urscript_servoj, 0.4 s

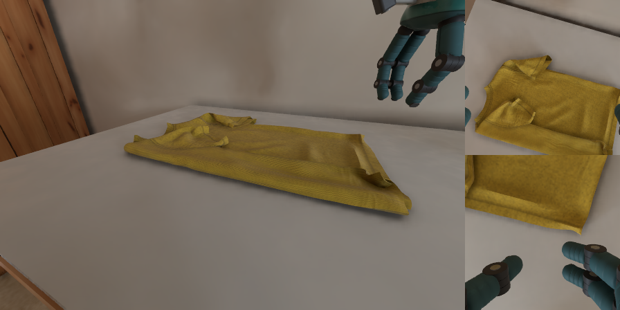R joints 126 49 -94 80 110 -79 37, 575 -84 907, 0 4 -100, 95 32 1, 35, tips 0 -27 146, 12 26 147, -12 26 147. L joints 154 71 -96 105 -77 89 -13, 523 178 1122, 41 10 -91, 24 -97 0, 126, tips 0 76 146, 12 -74 146, -12 -74 146. Torso joints 391. Base. Head 24 26. Camera 180 37 947, 82 37 -44, 41 -91 0
servoj([2.2051, 0.8477, -1.6488, 1.3987, 1.9121, -1.3744, 0.6413]) # right
rq_move(183) # right
set_thumb([0.000, -0.027, 0.146]) # right
set_index([0.012, 0.026, 0.147]) # right
set_middle([-0.012, 0.026, 0.147]) # right
servoj([2.6858, 1.2448, -1.6730, 1.8411, -1.3477, 1.5558, -0.2313]) # left
rq_move(0) # left
set_thumb([0.000, 0.076, 0.146]) # left
set_index([0.012, -0.074, 0.146]) # left
set_middle([-0.012, -0.074, 0.146]) # left
set_torso([0.391])
set_base([0.000, 0.000, 0.0000])
set_head([0.4190, 0.4509])

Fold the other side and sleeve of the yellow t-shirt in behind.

servoj([2.2034, 0.7986, -1.6634, 1.3159, 1.9192, -1.3938, 0.7261]) # right
servoj([2.6447, 1.2831, -1.5571, 1.8568, -1.3817, 1.5472, -0.3941]) # left
